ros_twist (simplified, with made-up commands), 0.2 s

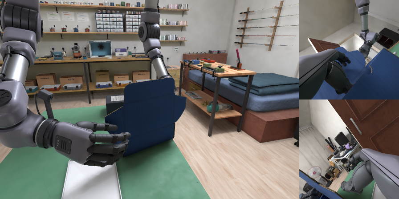R 438 -126 132, -12 96 -26, 99 13 1, 46, tips 15 17 124, 23 77 125, 5 77 125, -14 78 122, -35 78 109. L 330 6 84, 73 -46 -50, -29 46 -84, 71, tips 14 -9 125, 25 -95 126, 5 -96 125, -15 -95 122, -38 -94 107. Base. Camera 779 -232 358, -81 46 -36, 50 87 0

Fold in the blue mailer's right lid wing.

right_twist: {linear: {x: -0.032, y: 0.001, z: 0.000}, angular: {x: 0.02, y: -0.05, z: 0.00}}
right_gripper: {position: 0.046}
right_thumb: {thumb_x: 0.000, thumb_y: 0.000, thumb_z: 0.000}
right_index: {index_x: 0.000, index_y: 0.000, index_z: 0.000}
right_middle: {middle_x: 0.000, middle_y: 0.000, middle_z: 0.000}
right_ring: {ring_x: 0.000, ring_y: 0.000, ring_z: 0.000}
right_little: {little_x: 0.000, little_y: 0.000, little_z: 0.000}
left_twist: {linear: {x: 0.000, y: 0.000, z: 0.000}, angular: {x: 0.00, y: 0.00, z: 0.00}}
left_gripper: {position: 0.086}
left_thumb: {thumb_x: 0.000, thumb_y: 0.023, thumb_z: -0.001}
left_index: {index_x: 0.000, index_y: 0.000, index_z: 0.000}
left_middle: {middle_x: 0.000, middle_y: 0.000, middle_z: 0.000}
left_ring: {ring_x: 0.000, ring_y: 0.000, ring_z: 0.000}
left_little: {little_x: 0.000, little_y: 0.000, little_z: 0.000}
cmd_vel: {linear: {x: 0.000, y: 0.000}, angular: {z: 0.00}}
